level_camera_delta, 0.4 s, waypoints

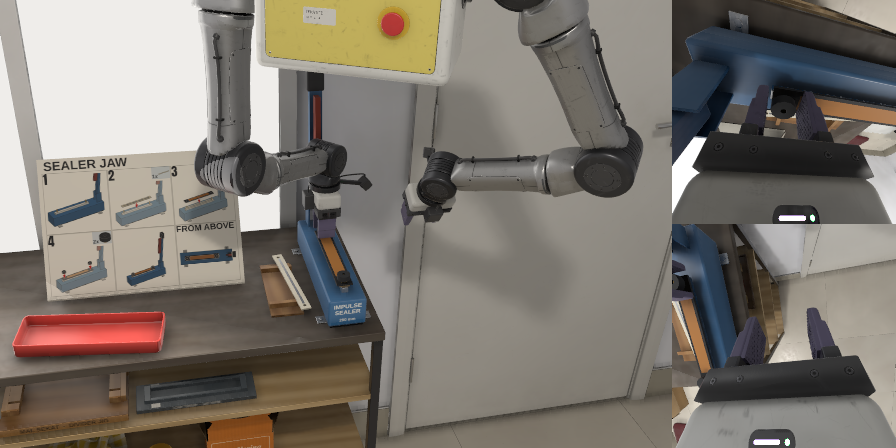R 204 807 1494, -14 81 57, 97 0 25, 53. L -3 876 1547, 0 100 1, 24 0 -97, 37. Base. Camera 979, 1 49 87, 100 -3 0

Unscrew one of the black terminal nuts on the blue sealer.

R500500500 L500499500500609500500 B500500500
